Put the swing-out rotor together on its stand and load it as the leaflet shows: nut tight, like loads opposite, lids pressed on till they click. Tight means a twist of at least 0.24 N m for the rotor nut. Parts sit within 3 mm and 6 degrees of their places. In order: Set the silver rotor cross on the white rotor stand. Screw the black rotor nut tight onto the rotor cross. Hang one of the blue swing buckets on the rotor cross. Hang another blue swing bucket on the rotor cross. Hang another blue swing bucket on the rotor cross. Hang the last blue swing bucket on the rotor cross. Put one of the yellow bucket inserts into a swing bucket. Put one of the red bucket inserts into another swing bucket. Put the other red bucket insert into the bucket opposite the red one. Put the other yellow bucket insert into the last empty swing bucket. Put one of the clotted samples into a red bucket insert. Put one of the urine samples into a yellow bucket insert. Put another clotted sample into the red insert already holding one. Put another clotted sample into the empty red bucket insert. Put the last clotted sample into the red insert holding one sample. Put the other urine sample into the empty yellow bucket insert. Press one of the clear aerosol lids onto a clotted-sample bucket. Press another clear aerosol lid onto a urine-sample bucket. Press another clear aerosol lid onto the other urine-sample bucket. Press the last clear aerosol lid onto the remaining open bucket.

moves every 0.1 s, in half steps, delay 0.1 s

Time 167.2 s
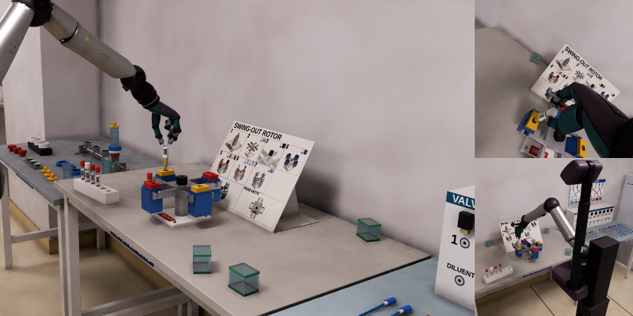C514 R447594679501600503582497557012t515534624i523561625m506561625r489542556l478542551e370495609

R500574497
R500582497
R500576497
R498566496
R498544496
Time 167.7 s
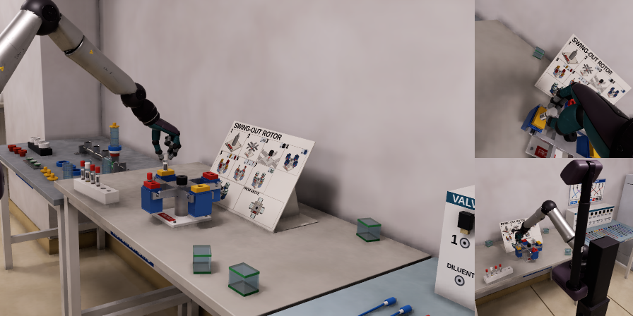C514 R447609679501600504582497557012t515534624i523561625m506561625r489542556l478542551e374502614

R500526497
R500510497
Rt499508498i500495498r500501500
hold
hold
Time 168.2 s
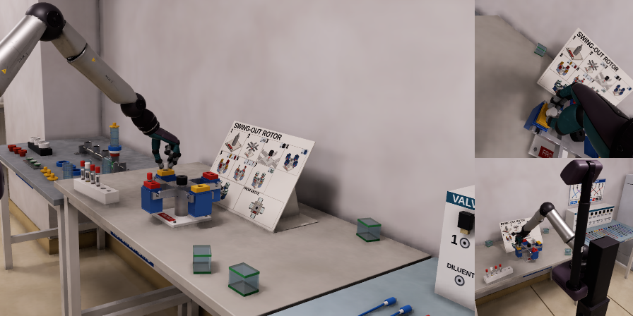C514 R447614679501600504582497557012t515534624i523561625m506560625r490543556l478542551e375504615

hold
Rt501507498i499497499m500496499
R500498497t500502500i500499500m500499500
R500496497t500499500i500501500m500501500
R500494497t500497500i500503500m500503500
R500490497t500495500i500505500m500505500
R497482498t500489500i500511500m500511500r500498503l500498504
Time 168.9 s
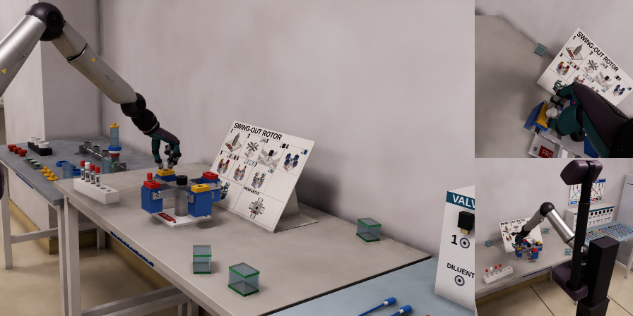C514 R447614679501600504582497557017t514531624i524563625m506563625r490543556l478542551e375504615

R488464503t501491500i500508500r500499503l500499503
R474446510m500506500r500498506l501498506
R446446524500498500500r500500504l501499503
R416458536499496502500r500500504l500500503
R389474548497494500500r500500502l500500502
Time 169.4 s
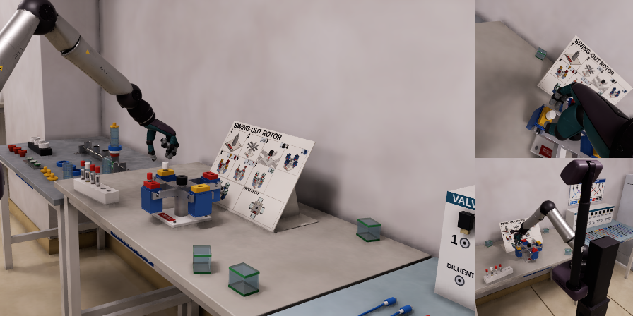C514 R442606681501600504582497558036t515521624i524572625m506573625r490541562l478539556e371500614

R372486558497492500500m501500500r500500502
R364494562497492500500r500500502l501500502
R363496563497492500500
R361498562497492500500r500499501l501500501
R361498562497492500500
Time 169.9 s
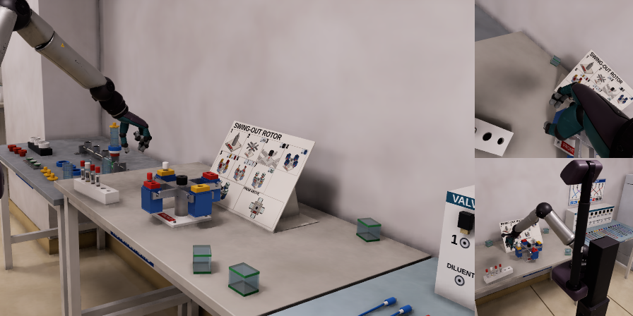C514 R417604693500600502579498562036t515521624i524572625m507573625r490541565l479540559e352498619

R361498562499492502500r500499501
R363498563499492502500
R368504560499492502500
R379514555
R405532541498496499500
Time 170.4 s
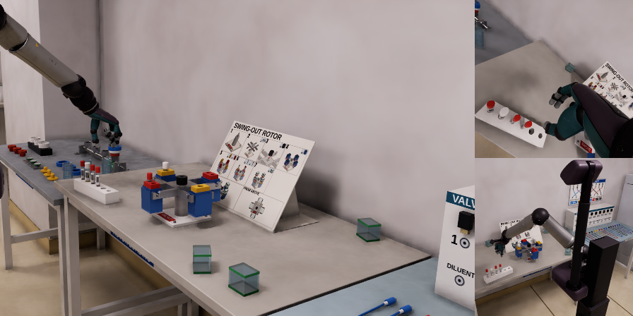C514 R390604706500600501575500566036t515521624i524572625m507573625r490540566l479539559e334501623

R435548528
R465550513500498500500
R484540505
R493524499
hold
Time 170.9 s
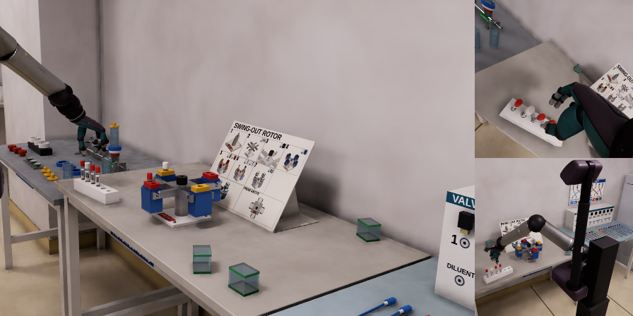C514 R380613710500600500574500567036t515521624i524572625m507573625r490540566l479539559e325508627

hold
R500500497
hold
hold
R501512496t500505500i500496500m500495500
R501528496
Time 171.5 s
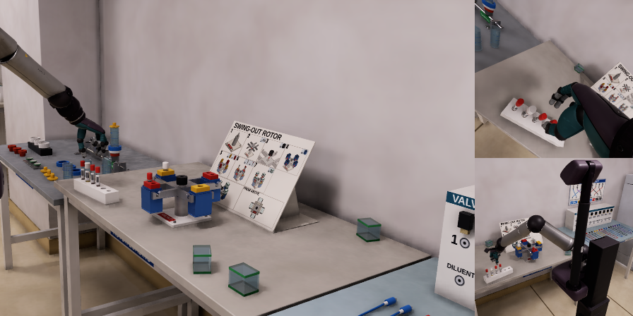C514 R380614711500600500574500567036t515521624i524572625m507572625r490540566l479539559e325509628

R501548496
R502558497t501507499i499497500m499496499r500500499
R502550497t500501500i500499500m500499500r500500499
R501536496t501509498i499496499m500495498l500500499
R500518497t499498501i500500501m500501501r500500501l500499500
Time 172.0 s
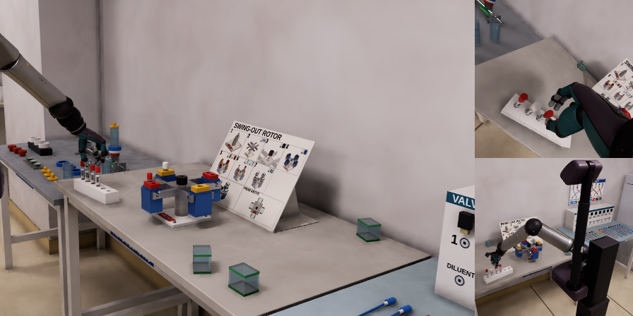C514 R380623710500600500574500567023t516528624i523567625m506566625r490540566l479539559e325514631

Ri500501501r500500501
Rm500503501l500500501
Rt500498500
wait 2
R500500497t500507500i500494500m500494500
Rt500510500m500489500
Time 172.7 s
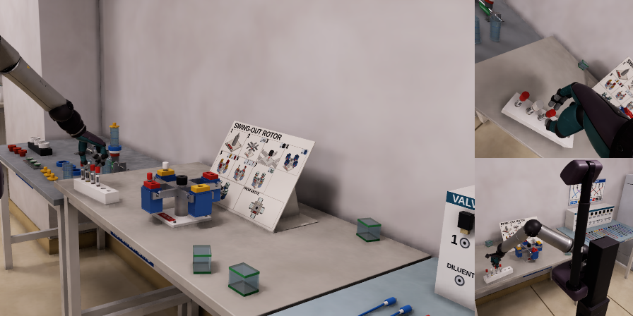C514 R380625710500600500574500567025t515527624i523567626m506567625r490540567l479539560e325516632

R500502497t500505500i500494500m500495500
Rt500504500i500494500m500494500
R500502497t500502499i500498499m500499499r500500499
R500502497t501507498i500497499m500497499r500500497l500500498
Rt501509497i499498498m500498498l501500497
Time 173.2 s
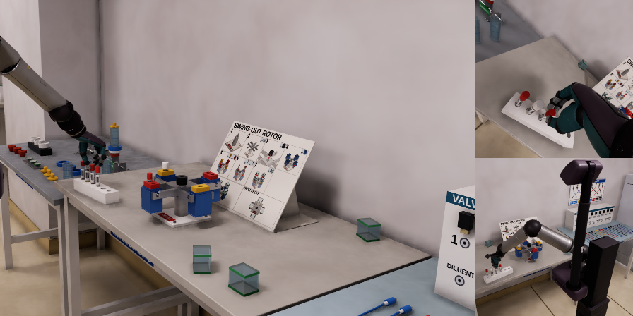C514 R380625710500600500574500567010t515534624i524560626m506558625r490540566l479539560e325516632

Ri499496499m500496499r500500497
R500490497r500500497l501501497
R500474497r500500497
R500446497r500500497l500500498
R500416497r500500497l500500498
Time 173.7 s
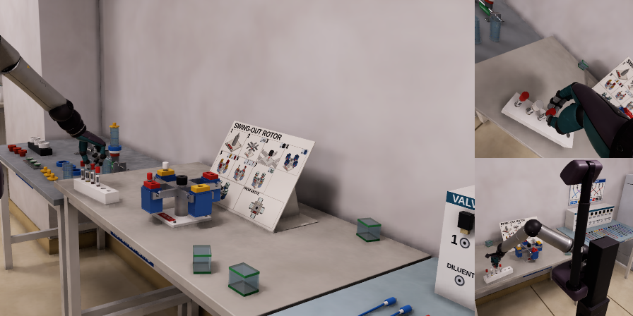C514 R380624710500600500574500567009t515535624i524560626m507558625r490540561l479540555e325515632

R500386497
R500366497498500499500r500501498l500501498
R500354497
R501352496
R507362488500500500500t500506498r500501499l500501499
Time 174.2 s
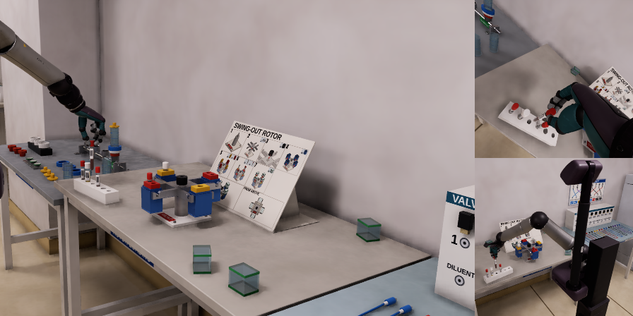C514 R380601710500600500574500567009t515535624i524560626m507558625r490541558l478541553e325504624

R518378473
R539410449500502500500
R563442425500504500500r500501499
R581470406
R592486394500506500500
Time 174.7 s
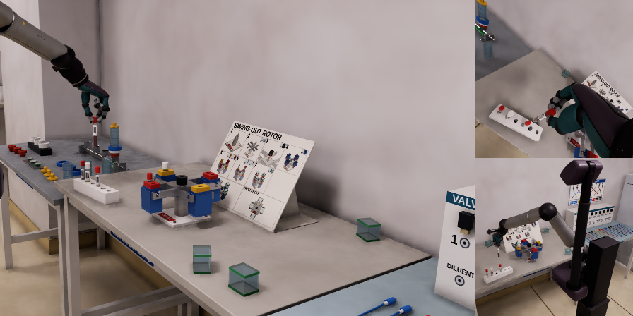C514 R387581703500600500575500566009t515535624i523560626m507558625r490542557l478542552e329492613

R595494387500506500500
R597496385500506500500
R598498383500506500500
R598498383500506500500
R598498383500506500500
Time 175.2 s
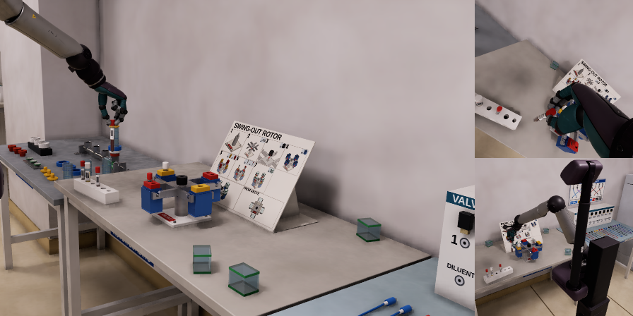C514 R406580681500600500577500564009t515535624i523560626m507558625r490542557l478542552e338484602

R598498383500506500500
R598496383500506500500
R599496385500506500500
R599496385500506500500
R595500387
